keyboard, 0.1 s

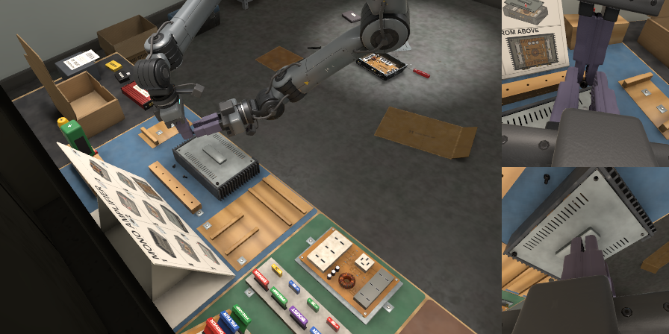R -226 737 788, 21 98 4, -17 0 98, 3. L -192 729 795, -96 21 -18, -18 0 98, 17. Base. Camera 868, -5 75 66, 100 7 0

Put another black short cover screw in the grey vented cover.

R> x2 L> a1
